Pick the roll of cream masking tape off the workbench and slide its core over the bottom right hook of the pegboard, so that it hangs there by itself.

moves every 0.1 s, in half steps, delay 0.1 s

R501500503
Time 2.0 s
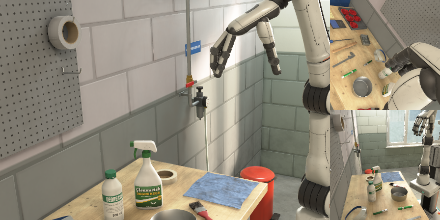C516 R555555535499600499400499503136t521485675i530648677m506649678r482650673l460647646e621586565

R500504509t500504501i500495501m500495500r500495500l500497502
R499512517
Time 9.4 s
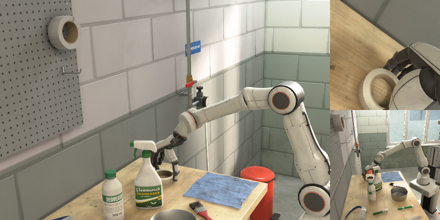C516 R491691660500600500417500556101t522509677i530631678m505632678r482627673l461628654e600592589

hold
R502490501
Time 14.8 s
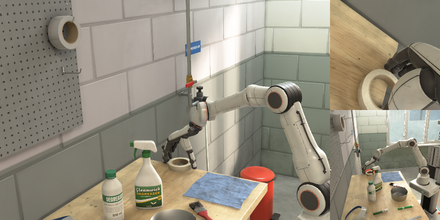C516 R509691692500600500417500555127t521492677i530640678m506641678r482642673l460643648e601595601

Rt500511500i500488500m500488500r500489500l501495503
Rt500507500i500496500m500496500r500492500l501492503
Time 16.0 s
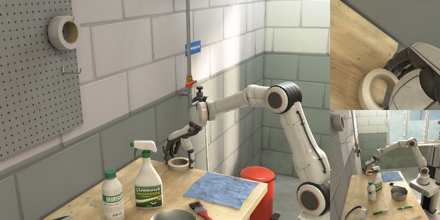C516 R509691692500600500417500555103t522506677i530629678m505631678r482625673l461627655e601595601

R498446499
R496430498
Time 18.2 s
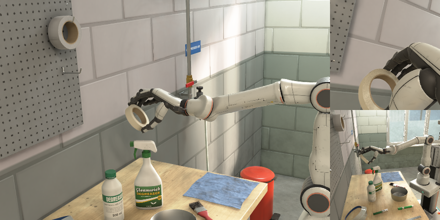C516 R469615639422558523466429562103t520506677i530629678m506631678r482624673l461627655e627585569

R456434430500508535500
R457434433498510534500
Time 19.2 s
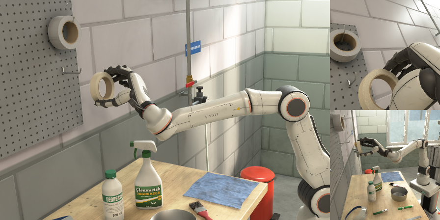C516 R443577603412508546529431566103t520506677i530629678m506631678r482624673l461627655e594592566

R461458479499504513500t503532498
R469468491
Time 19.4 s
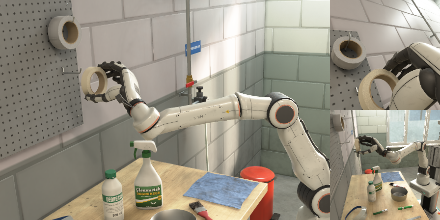C516 R437572599413504550535434566103t520506677i530629678m506631678r482624673l461627655e585596563

R474478499500500504500
R479484504
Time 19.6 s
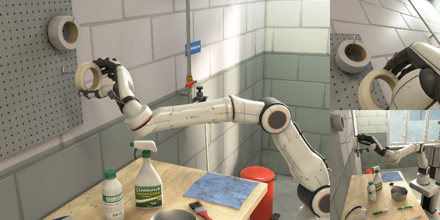C516 R433568598414502551538435566103t521506677i530629678m506631678r482624673l461627655e580599562

R489492504
hold
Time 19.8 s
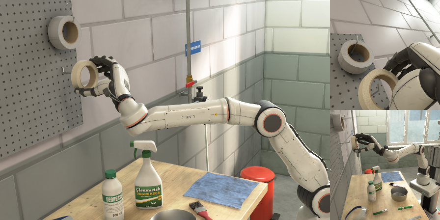C516 R431567598414501551538436566103t521506677i530629678m506631678r482624673l461627655e576601562

hold
hold
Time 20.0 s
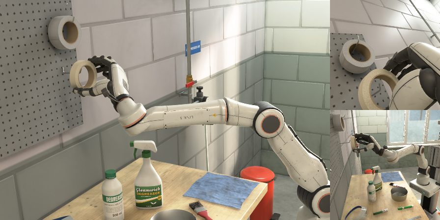C516 R430567598414501551538436566103t521506677i530629678m506631678r482624673l461627655e576601562

hold
hold
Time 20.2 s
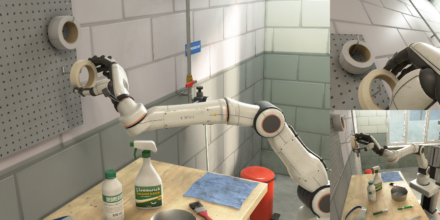C516 R430567598414501551538436566103t521506677i530629678m506631678r482624673l461627655e576601562

R503498503
hold
R503496503
hold
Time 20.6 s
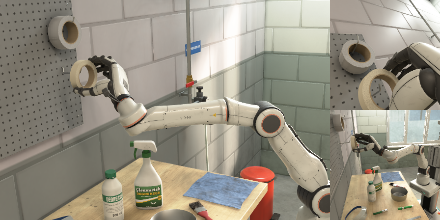C516 R430567598414501551538436566103t521506677i530629678m506631678r482624673l461627655e576601562

hold
R504498502
R501498507
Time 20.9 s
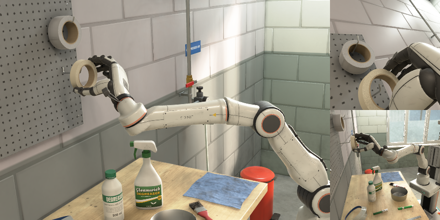C516 R430566599414501551538436566103t521506677i530629678m506631678r482624673l461627655e576601562

R494496513
R486496522
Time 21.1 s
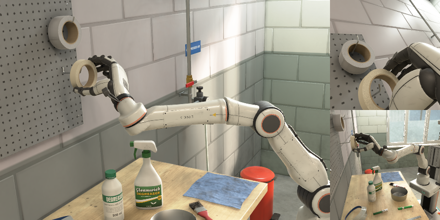C516 R430566599414501551538436566103t521506677i530629678m506631678r482624673l461627655e576601562

R477496532
R473498536
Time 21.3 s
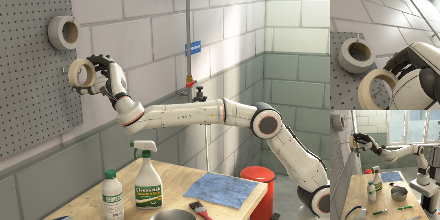C516 R428566602414501551538436566103t521506677i530629678m506631678r482624673l461627655e574603563

R469500535
R472506529
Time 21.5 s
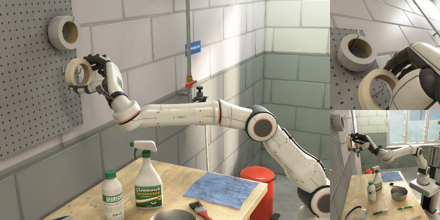C516 R424566606414501551538436566103t521506677i530629678m506631678r482624673l461627655e571605564

R476512524
R481516518
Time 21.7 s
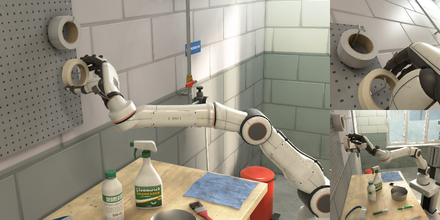C516 R420568609414501551538436566103t521506677i530629678m506631678r482624673l461627655e567608565

R487520514
R492522508
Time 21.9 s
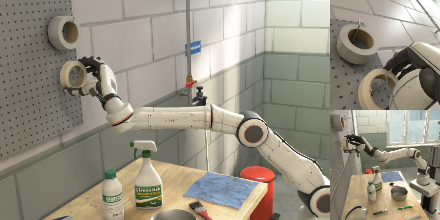C516 R418570611414501551538435566103t521506677i530629678m506631678r482624673l461627655e565610565

R498518505
R501514503
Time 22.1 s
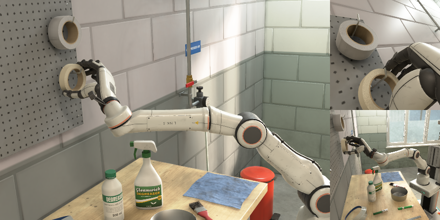C516 R417572611414501551538436566103t521506677i530629678m506631678r482624673l461627655e564611566

R502510501
R502504501
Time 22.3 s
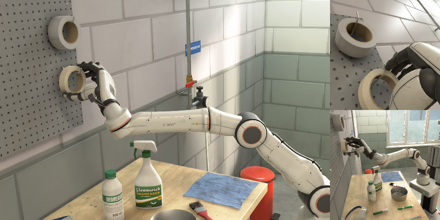C516 R417574612414501551538436566103t521506677i530629678m506631678r482624673l461627655e564611566

hold
hold
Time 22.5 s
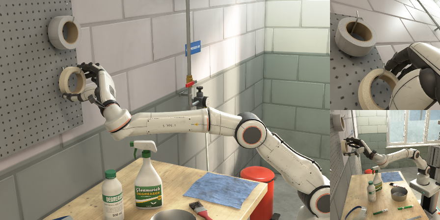C516 R417574611414501551538436566103t521506677i530629678m506631678r482624673l461627655e564611566

hold
R504498500t501516500i499491500m501494500
Rt500499500i500499500m500499500
Ri500501500m500501500r500501500l500501500
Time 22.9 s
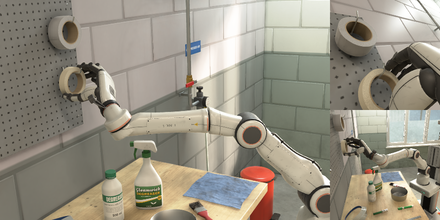C516 R417574612414501551538436566103t521505677i530629678m506631678r482624673l461627655e564611566

Rt500499500i500502500m500502500r500502500l500502499
Rt500499500i500502500m500503500r500503500l500503499
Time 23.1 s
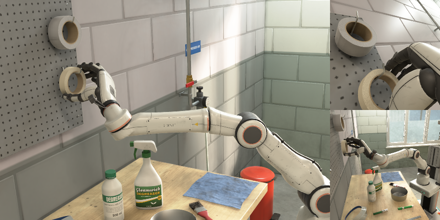C516 R417574611414501551538436566106t521503677i530629678m506631678r482625673l461627655e564611566

Rt500498500i500503500m500503500r500504500l500505498
Rt500492500i500507500m500506500r500511500l499510496
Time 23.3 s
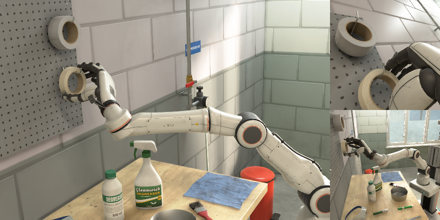C516 R417574611414501551538436566108t521502677i530631678m506633678r482626673l462626655e564611566

Rt500493500i500506500m500504500r500511500l499510496
hold
